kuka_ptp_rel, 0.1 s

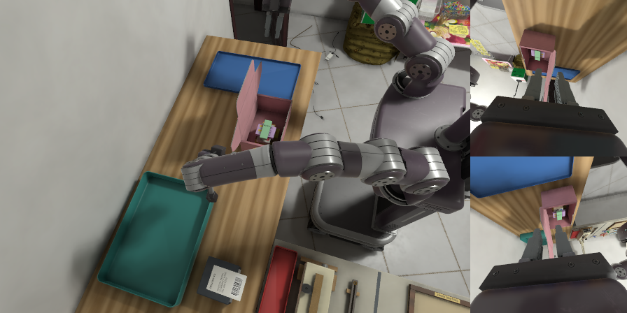R joints 22 62 -12 54 -145 -92 64, 575 -259 284, -1 62 -79, -100 -1 0, 28. L joints 22 57 -3 50 -145 -92 64, 573 263 284, 0 -61 -79, 100 0 0, 28. Torso joints 697. Base. Camera 357 572 1056, 22 -37 -90, -94 -32 -11

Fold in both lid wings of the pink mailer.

R: PTP_REL {A1 -0.53, A2 0.36, A3 0.16, A4 -0.12, A5 0.13, A6 0.61, A7 0.20}
L: PTP_REL {A1 -0.61, A2 0.09, A3 0.28, A4 0.25, A5 0.15, A6 0.84, A7 0.14}
